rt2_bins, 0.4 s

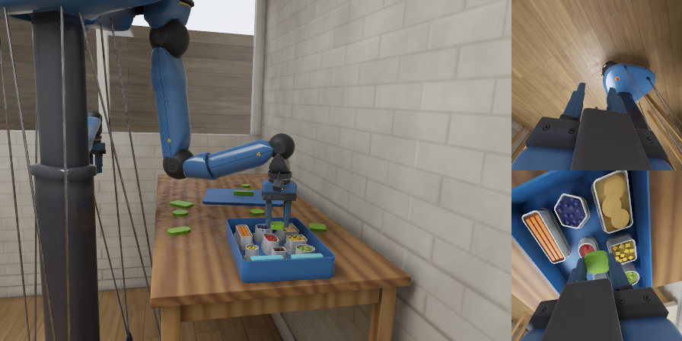R 153 -550 87, 1 1 -100, 50 -86 0, 41. L 329 399 108, 0 0 -100, 0 -100 0, 42. Base. Camera -833 -949 434, 89 43 -18, 44 -90 4

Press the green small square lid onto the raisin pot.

0 75 101 125 128 128 151 170 128 128 128 128 128 128 140 128 128 128
